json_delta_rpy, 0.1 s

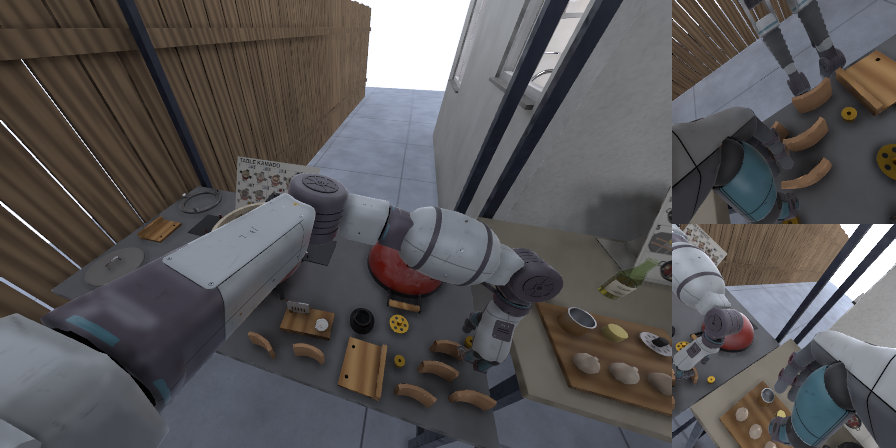R 425 -521 499, 0 0 -100, 94 34 0, 32, tips 21 32 153, 34 84 155, 9 84 154. L 514 -241 115, 33 1 -95, 95 0 33, 32, tips 21 -32 153, 33 -84 155, 9 -85 155. Base. Head 16 41. Camera 185 24 733, 72 21 -66, 28 -96 0

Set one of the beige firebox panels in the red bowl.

{"right": {"grip": 0.26}, "left": {"position": {"x": 0.4, "y": 3.8, "z": -4.6}}}
